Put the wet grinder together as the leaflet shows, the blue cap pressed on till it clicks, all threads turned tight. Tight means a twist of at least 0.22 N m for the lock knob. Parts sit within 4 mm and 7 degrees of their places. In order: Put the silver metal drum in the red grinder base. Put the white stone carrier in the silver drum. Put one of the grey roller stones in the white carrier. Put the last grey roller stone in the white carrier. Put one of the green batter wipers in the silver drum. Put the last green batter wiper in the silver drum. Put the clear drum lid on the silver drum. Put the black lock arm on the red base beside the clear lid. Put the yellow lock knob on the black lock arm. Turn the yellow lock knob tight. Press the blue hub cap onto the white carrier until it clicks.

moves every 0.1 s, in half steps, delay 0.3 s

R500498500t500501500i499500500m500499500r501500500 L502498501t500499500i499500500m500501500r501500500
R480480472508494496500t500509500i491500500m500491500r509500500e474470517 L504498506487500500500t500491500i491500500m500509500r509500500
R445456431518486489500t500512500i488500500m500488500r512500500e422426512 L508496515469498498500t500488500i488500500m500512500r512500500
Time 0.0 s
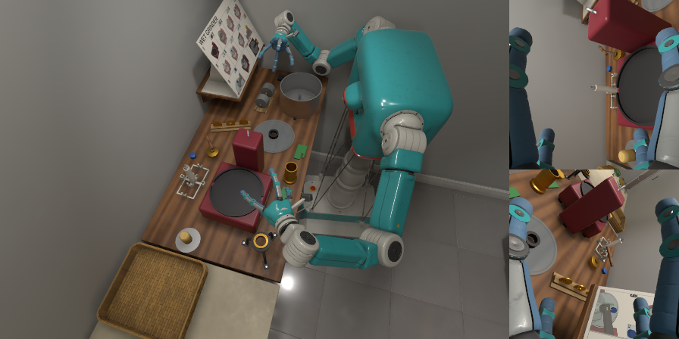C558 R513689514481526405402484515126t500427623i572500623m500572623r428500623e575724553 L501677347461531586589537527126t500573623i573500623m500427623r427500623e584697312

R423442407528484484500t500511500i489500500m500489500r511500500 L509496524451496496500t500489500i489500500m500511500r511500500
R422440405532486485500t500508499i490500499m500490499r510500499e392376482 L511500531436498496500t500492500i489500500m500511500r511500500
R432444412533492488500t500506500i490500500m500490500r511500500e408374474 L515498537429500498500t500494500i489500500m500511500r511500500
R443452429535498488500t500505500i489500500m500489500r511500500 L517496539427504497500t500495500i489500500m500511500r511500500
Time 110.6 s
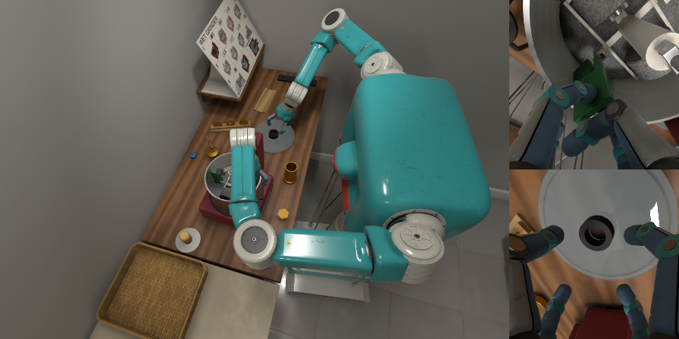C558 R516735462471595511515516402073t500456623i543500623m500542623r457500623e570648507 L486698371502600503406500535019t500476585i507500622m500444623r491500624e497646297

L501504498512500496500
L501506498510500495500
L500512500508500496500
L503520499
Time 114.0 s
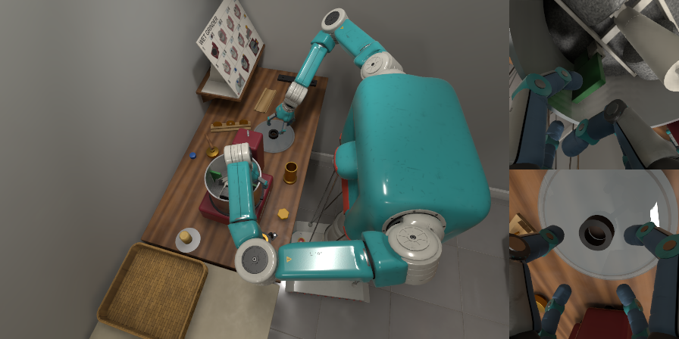C558 R516735462471595511515516402073t500456623i543500623m500542623r457500623e570648507 L486700371507598517406501535019t500476585i523500623m500444623r477500623e498650291

L458446520494498525500
L461458529493500521500
L468468527495500515500
L482482515497500510500
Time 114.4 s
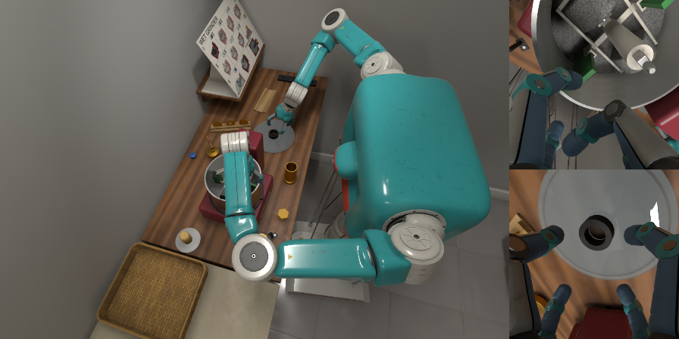C558 R516735462471595511515516402073t500456623i543500623m500542623r457500623e570648507 L480687370496599514406491534019t500476585i523500623m500444623r477500623e497640294

L494492504
hold
hold
L499514502t500509514i501500500m500519502r498500500
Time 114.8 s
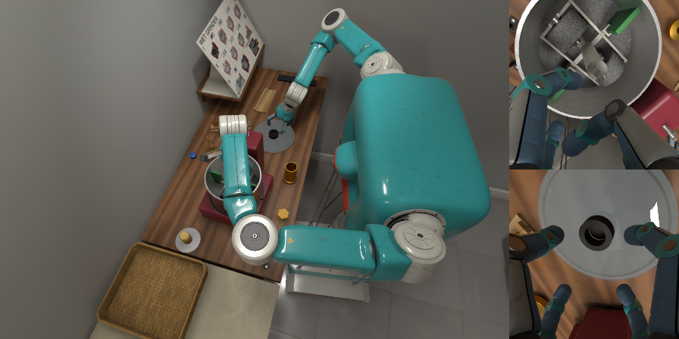C558 R516735462471595511515516402073t500456623i543500623m500542623r457500623e570648507 L474682375486598510408483534019t500476585i523500623m500444623r477500623e497636299

L497532503t500535533i508500500m500524500r492500500
L497538503t500549535
L497536503502498501500
L499536504t500526508m500505499
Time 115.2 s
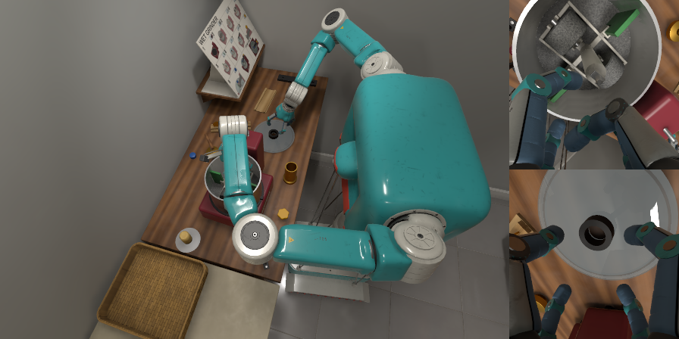C558 R516735462471595511515516402073t500456623i543500623m500542623r457500623e570648507 L473686375486598510407483534021t500495608i527500623m500461624r473500623e497638299

L496536505t500512502
L496534505
L497528503
L499516502
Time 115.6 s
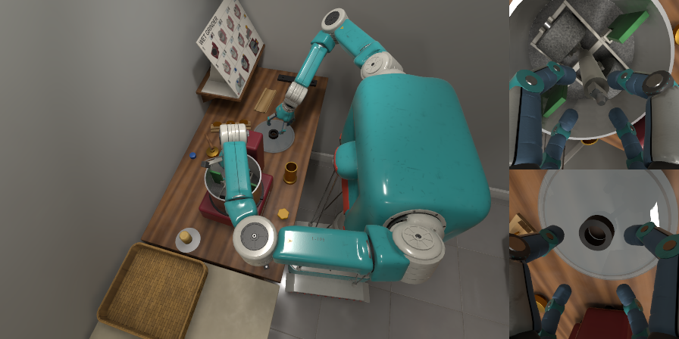C558 R516735462471595511515516402073t500456623i543500623m500542623r457500623e570648507 L472695376486598511407483533048t500530623i531500623m500468623r469500623e497643300

hold
hold
L503496499
Lt500496500i496500500m500504500r505500500
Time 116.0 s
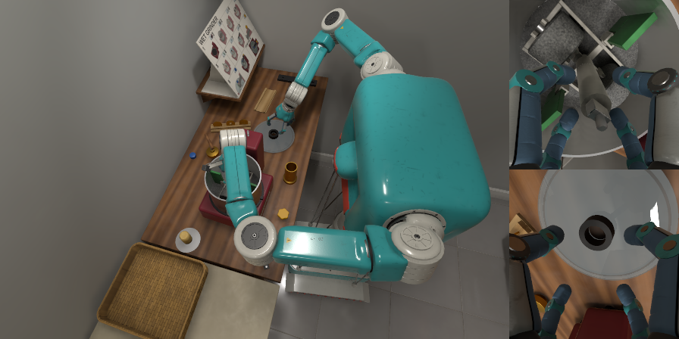C558 R516735462471595511515516402073t500456623i543500623m500542623r457500623e570648507 L471698377486598511407483533049t500531623i531500623m500469623r469500623e498646301

Lt500489500i488500500m500512500r512500500
Lt500489500i488500500r512500500
Lt500488500i488500500m500512500r513500500
Lt500495499i494500498m500506498r506500498
L502498501500502500500t500486493i478500489m500521489r522500488
Lt500475483i464500473m500536473r536500472
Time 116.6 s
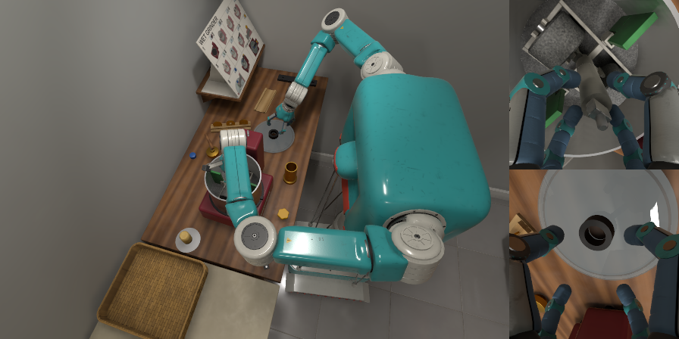C558 R516735462471595511515516402073t500456623i543500623m500542623r457500623e570648507 L471698377486598511407483533030t500521623i522500623m500478623r479500624e498646301

Lt500468475i458500460m500542461r542500459
Lt500470476r541500460
Lr540500462
Lt500471477
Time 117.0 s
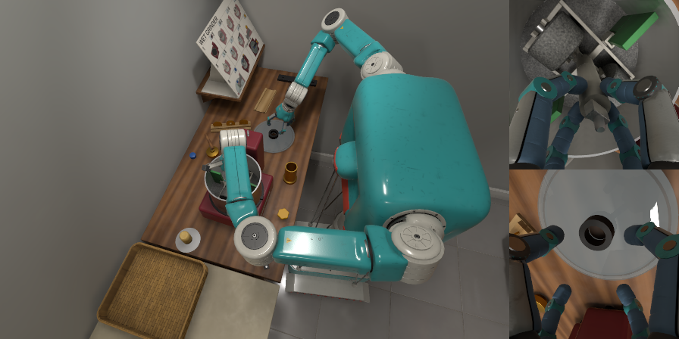C558 R516735462471595511515516402073t500456623i543500623m500542623r457500623e570648507 L471699377486598511407483534020t500516622i517500622m500483622r484500622e498646301

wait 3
L500494500501498503500
L502494501501496503500
L503496499500494500500
L502496501500494500500
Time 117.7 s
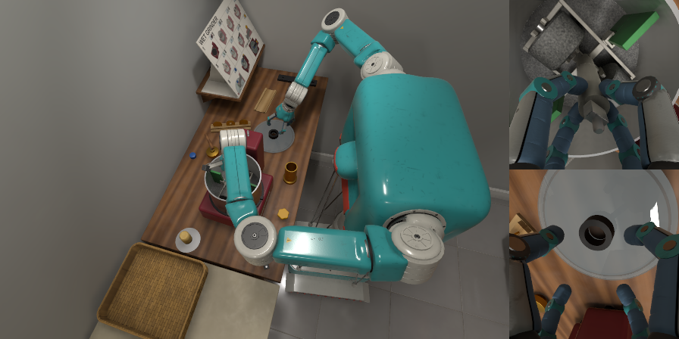C558 R516735462471595511515516402073t500456623i543500623m500542623r457500623e570648507 L471698377486598511407483534019t500515621i517500622m500483622r485500622e498646301

L500496500
L500496500502496501500
hold
L503496499499500502500
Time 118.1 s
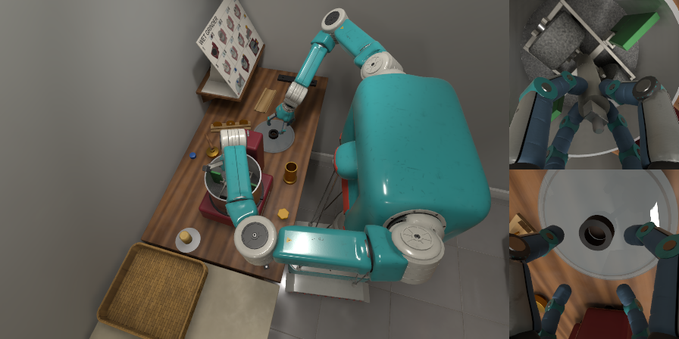C558 R516735462471595511515516402073t500456623i543500623m500542623r457500623e570648507 L471698377486598510406483530019t500515621i517500622m500483622r485500622e498646301

L503496499499502502500
L502496501
hold
hold
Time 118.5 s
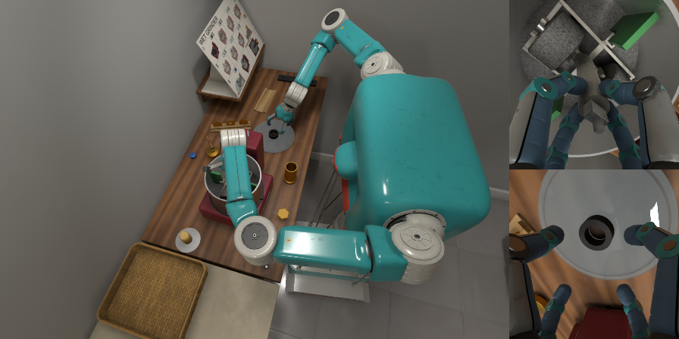C558 R516735462471595511515516402073t500456623i543500623m500542623r457500623e570648507 L471698377485598510406483530019t500515621i517500622m500483622r485500622e498646301

hold
hold
R497508501496508494500t500505500i495500500m500495501r505500501 Lt500480487i468499478m501531478r530499478
R491520503492516491500 L502496501500502500500t500495498i491500497m500509497r508500497
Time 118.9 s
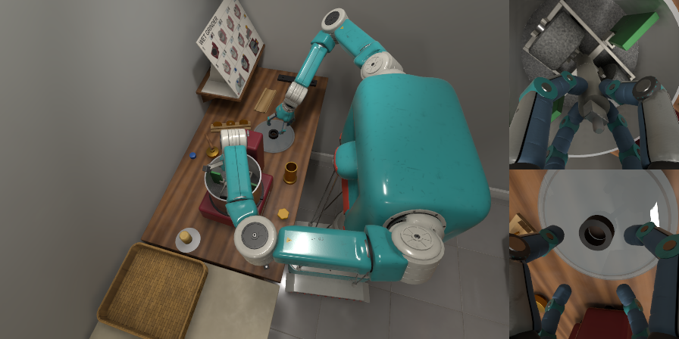C558 R516735462471595511515516402073t500456623i543500623m500542623r457500623e570648507 L471698377485598510406483530019t500515621i517500622m500483622r485500622e498646301

R486526504491520489500t500505500i495500500m500496500 Lt500501500i501500500m500499500r499500500
R486530504490522486500t500508499i488500498m500489498r511500498 Lt500502500i502500500m500498500r498500500
R488528504490522486500t500501500i499500500m500498500r502500500 Lt500503499i503500499m500497499r498500499
R488528504491520489500i501500500m500501500r499500500 L503492499t500505500i505500500m500496500r494500500
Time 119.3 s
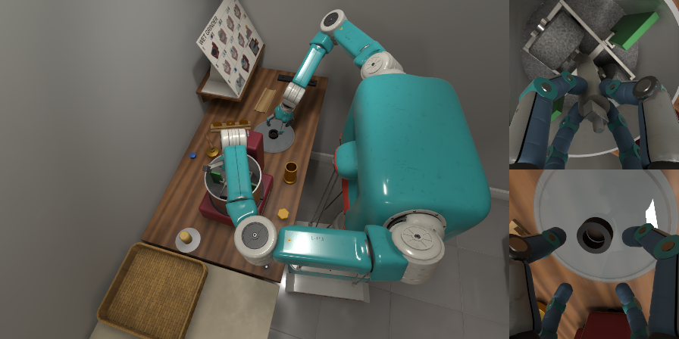C558 R515738463477597510508512401065t500460623i540500623m500539623r461500624e567651505 L471698377486598510406483531021t500516622i518500623m500482622r484500623e498646301

R491532503494514492500 L506474496t500510501i510500500m500490500r488500500
R492536504496508494500 L508454494i508500501m500492501r490500501
R495536503 L511442493t500506501
R497532501 L512438489501500503500
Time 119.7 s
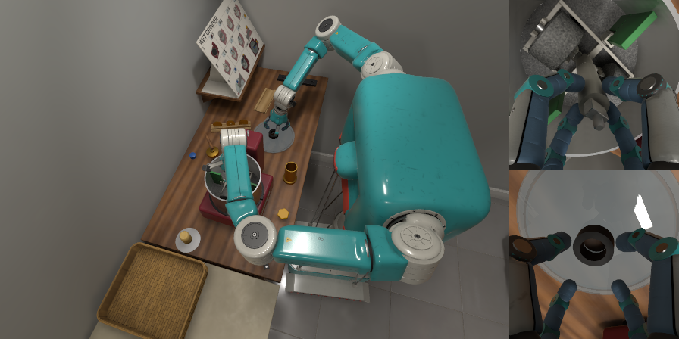C558 R512746464488599506492505400061t500463623i537500623m500536623r463500623e563656503 L472696377485598510406483531033t500523622i524500623m500476622r478500622e498645301

R500518500 L517444468504502506500t500502500r498500500
L522454444505504510500i501500500m500499500e498476430
L527458425504506512500t500501500e504476411
L529458419502508513500
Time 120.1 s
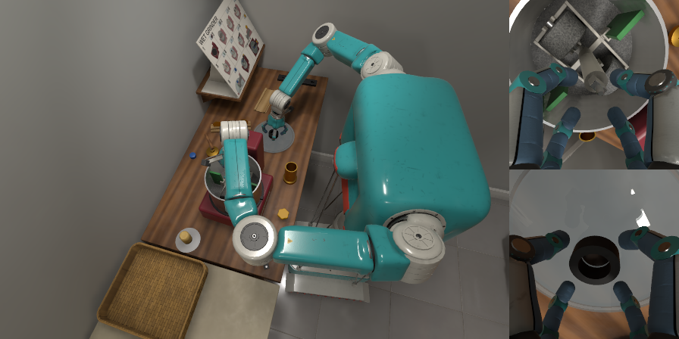C558 R511753464489599504491503400062t500462623i537500623m500537623r463500623e562660502 L474684373483598512407480531044t500529623i529500623m500471623r471500623e497639296

L528460414499508510500
R502498501 L529462413496510507500
L527462416496508505500
L528464421496506505500
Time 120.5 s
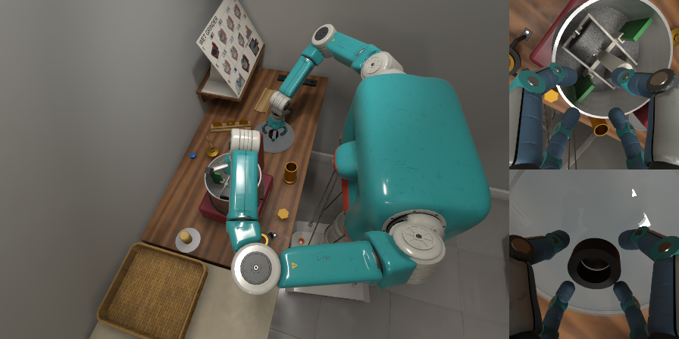C558 R511753464489599504491503400062t500462623i537500623m500537623r463500623e562660502 L479676358475596515411472535046t500530623i530500623m500470623r470500623e499634276

L524466434497506503500
L518474451497504501500
L511486472497502501500
hold
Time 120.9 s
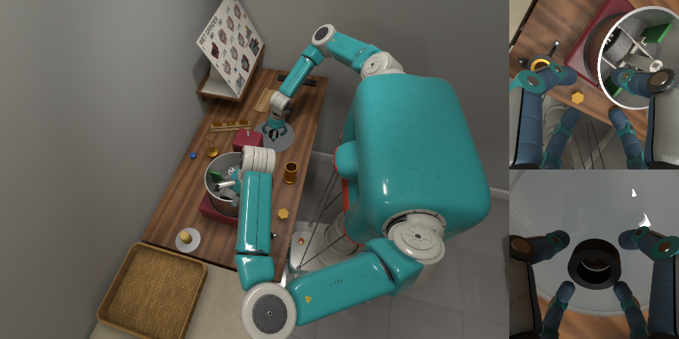C558 R511753464489599504491503400062t500462623i537500623m500537623r463500623e562660502 L485668339472595514414468541046t500530623i530500623m500470623r470500623e505629260

hold
hold
hold
Rt500505500i496500500m500496500r504500500
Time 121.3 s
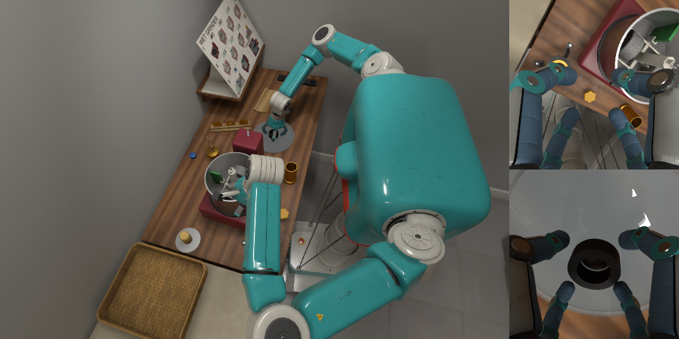C558 R511753464489599504491504400062t500462623i537500623m500537623r463500623e562660502 L486666335471595514415468542046t500530623i530500623m500470623r470500623e507628257

R502498501500502500500t500512500i488500500m500488500r512500500
Rt500512500r512500500
Rt500506500r508500500
Rt500508497i489500496m500488496r512500495
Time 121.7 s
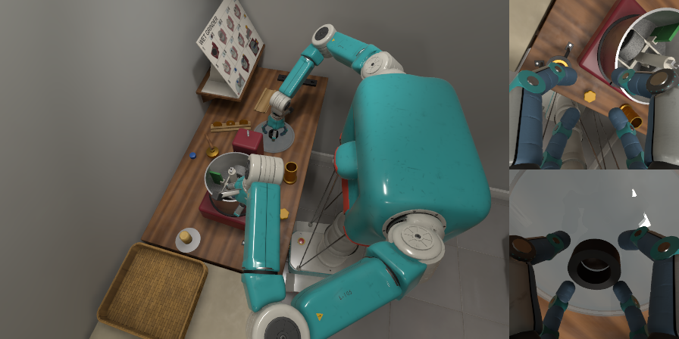C558 R511753464489599505490504401054t500467623i534500623m500534623r466500623e562660502 L486666335471595513415468542046t500530623i530500623m500470623r470500623e506628257

Rt500521489i471500484m500470484r531500483
Rt500531480i459500470m500457469r543500468
Rt500531480i459500470m500457469r543500468
Rt500531479i458500469m500457467r543500467
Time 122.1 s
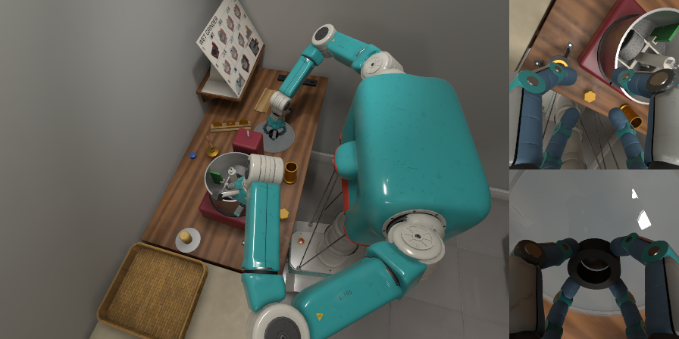C558 R511753464490599505490503401041t500474623i527500622m500528622r472500623e562660502 L486666335471595513415468542046t500530623i530500623m500470623r470500623e506628257

R500492500
R500474500501500503500r543500467
R503452499
R503426499503498509500
